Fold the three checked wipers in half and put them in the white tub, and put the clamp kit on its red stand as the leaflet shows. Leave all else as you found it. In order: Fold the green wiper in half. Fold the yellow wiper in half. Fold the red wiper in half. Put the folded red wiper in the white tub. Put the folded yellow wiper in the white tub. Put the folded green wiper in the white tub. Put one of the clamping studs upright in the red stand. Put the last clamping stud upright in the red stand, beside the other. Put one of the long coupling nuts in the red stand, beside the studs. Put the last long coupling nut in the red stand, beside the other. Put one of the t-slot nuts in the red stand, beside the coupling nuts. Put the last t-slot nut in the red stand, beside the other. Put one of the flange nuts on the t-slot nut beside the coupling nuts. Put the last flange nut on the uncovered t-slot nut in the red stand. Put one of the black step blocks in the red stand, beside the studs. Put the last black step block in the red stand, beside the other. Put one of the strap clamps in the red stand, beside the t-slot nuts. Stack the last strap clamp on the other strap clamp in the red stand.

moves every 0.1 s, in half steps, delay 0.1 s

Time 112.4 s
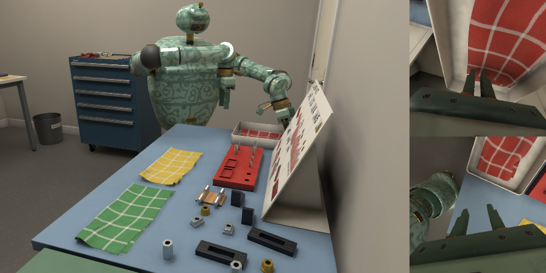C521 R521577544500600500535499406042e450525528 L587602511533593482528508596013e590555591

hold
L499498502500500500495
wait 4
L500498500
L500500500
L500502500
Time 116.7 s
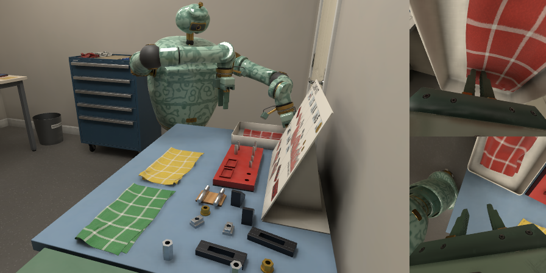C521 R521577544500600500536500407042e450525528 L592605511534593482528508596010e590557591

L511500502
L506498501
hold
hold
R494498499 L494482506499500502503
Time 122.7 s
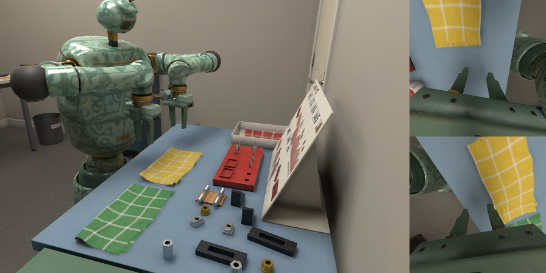C521 R452588468500600500586500450042e393533426 L475590509500600500414500550042e507533576

B503446541
B503449539
B503453535
B503457532
B502462528
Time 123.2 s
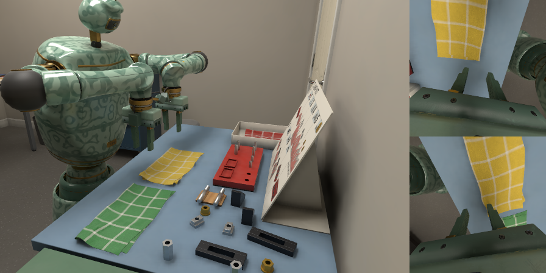C521 R454588455500600500593500463042e402533404 L471590499500600500407500537042e492533569

B501468524
B501473520
B501478517
B501484512
B500489508
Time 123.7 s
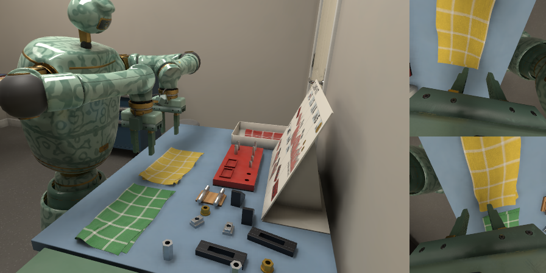C521 R456589448500600500595500470042e409533392 L470590493500600500405500530042e484533564

hold
hold
hold
hold
hold
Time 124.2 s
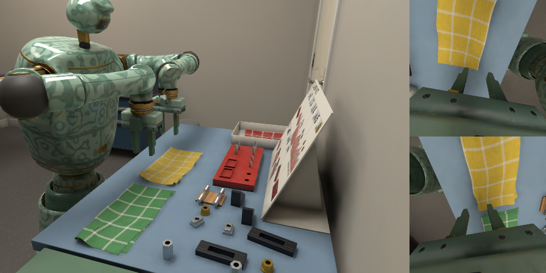C521 R456589447500600500596500471042e410533390 L469590492500600500404500529042e483533563

hold
hold
R498516498 L497516496
R497532496 L495532495
R497540494 L495540493
R495538497 L495538493500498500500
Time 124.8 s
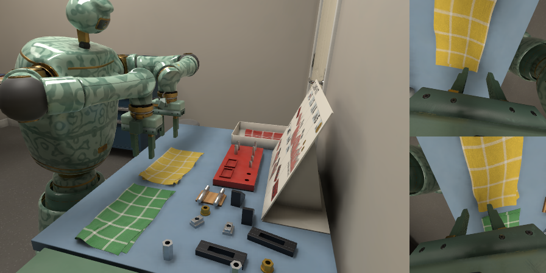C521 R456592447500600500596500471042e410535390 L469593491500600500404500529042e483536563

R495538497500498498500 L495536493
R495536497 L497536494
R497534496 L497534496
R498530498 L498530498
R498518500 L498518500
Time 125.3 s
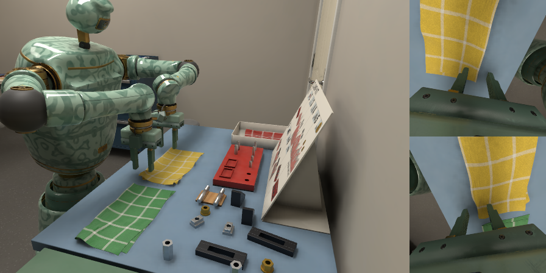C521 R455602445500600500596500472042e409540389 L468603490500600500404500528042e483543560

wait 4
R500498500
hold
R500498500
hold
hold
hold
L500500500
R500502500 L500504500
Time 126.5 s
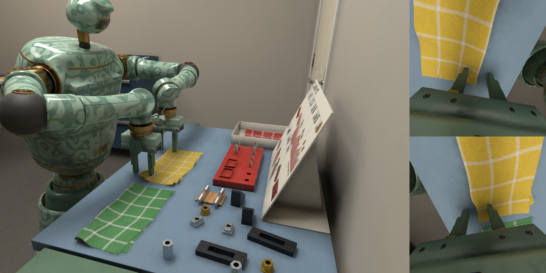C521 R455605445500600500596500472042e409541389 L468606490500600500404500528042e483544560

R500504500 L498506500
R498506502 L498506500
R498504502 L498504500
R498504500 L500504500
R498504500 L500504500
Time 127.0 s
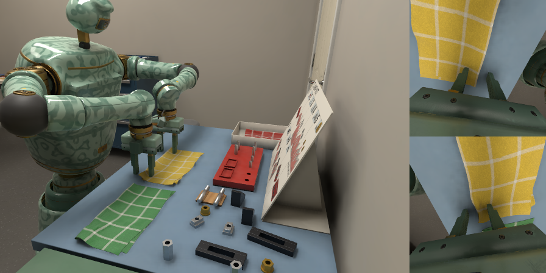C521 R455606445500600500596500472042e409542389 L468607490500600500404500528042e483545560

R500506500 L498506500
R500506500
hold
hold
R500504500500500502495 L500504500500500502495
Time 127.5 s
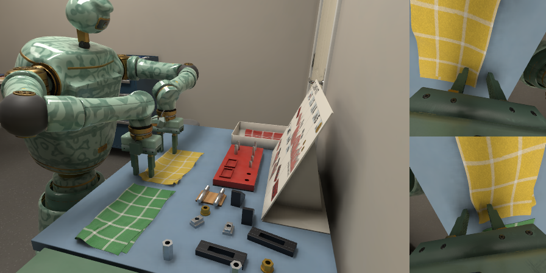C521 R455606445501600500596499472042e409542389 L468607490501600500404501528042e483546560

R502504500
R504504499500500502494 L502506500500500502495
R504504497 L504504499
R504504497502500500495 L504504499500500502495
R508504497 L506504497
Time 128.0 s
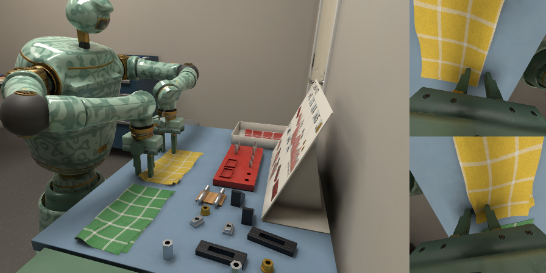C521 R456606445500600499596500472032e410542390 L468607489501600500404501528032e483546560

R506504497500500502496 L506506497500500502496
R508504497 L508506499
R508506497500500500494 L506504499500500500494
R508504497 L508504499
R508504497500500500495 L506504499500500500495
